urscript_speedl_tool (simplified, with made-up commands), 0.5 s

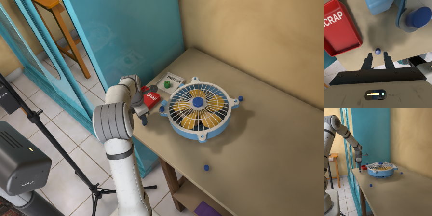R -255 1050 780, -1 100 1, 53 1 -85, 33. Camera 1095, -12 78 61, 99 16 0

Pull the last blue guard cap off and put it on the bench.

speedl(in_tool([0.089, 0.057, -0.178, 0.00, 0.00, 0.00]), a=5)
rq_move(179)
